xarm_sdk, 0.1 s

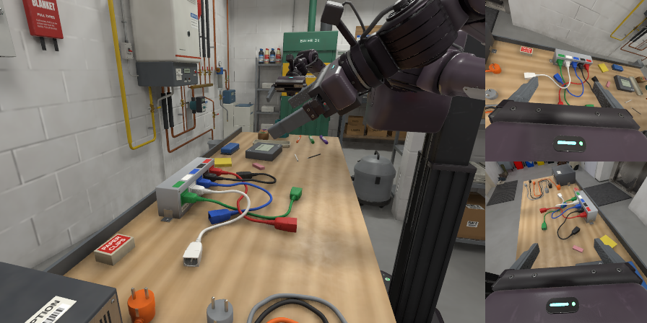R 427 -48 247, 11 85 -52, 99 -14 -1, 110. L 319 517 276, 79 -25 -56, -10 -95 29, 110. Camera 244 988 348, 30 -90 -32, -95 -32 0
right.set_servo_cartesian([426.6, -47.9, 247.2, -179.4, -58.9, 81.6])
right.set_gripper_position(850)
left.set_servo_cartesian([319.5, 516.7, 275.6, 152.2, -50.9, 16.3])
left.set_gripper_position(850)

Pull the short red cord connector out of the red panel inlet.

right.set_servo_cartesian([426.9, -47.4, 246.6, -179.5, -58.9, 81.7])
left.set_servo_cartesian([336.7, 497.0, 267.0, 155.0, -48.9, 14.6])
left.set_gripper_position(541)
